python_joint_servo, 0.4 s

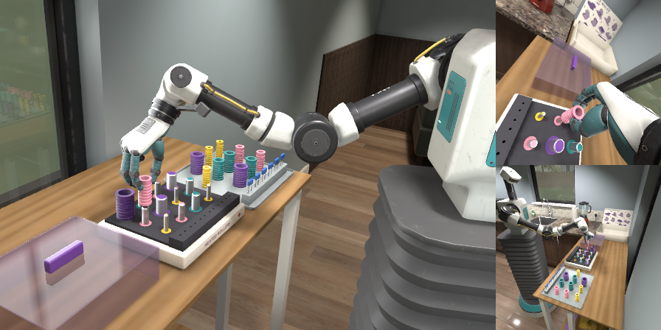R joints 53 -8 62 22 -89 -44, 642 -72 155, 0 1 -100, 59 81 0, 22, tips 15 28 124, 24 66 125, 6 65 125, -11 43 56, -22 42 51. Torso joints 459. Base. Camera 352 794 601, 7 -91 -40, -99 -11 7
arm.servo_j([0.920, -0.140, 1.085, 0.389, -1.558, -0.766])
arm.gripper.move(0.022)
arm.move_thumb(0.015, 0.028, 0.124)
arm.move_index(0.024, 0.066, 0.125)
arm.move_middle(0.006, 0.065, 0.125)
arm.move_ring(-0.011, 0.043, 0.056)
arm.move_little(-0.022, 0.042, 0.051)
torso.move(0.459)
base.move(0.000, 0.000, 0.000)

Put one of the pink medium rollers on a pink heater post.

arm.servo_j([0.902, -0.129, 1.021, 0.413, -1.491, -0.795])
arm.gripper.move(0.007)
arm.move_thumb(0.016, 0.040, 0.121)
arm.move_index(0.023, 0.060, 0.124)
arm.move_middle(0.006, 0.059, 0.123)
arm.move_ring(-0.011, 0.043, 0.055)
arm.move_little(-0.021, 0.041, 0.052)
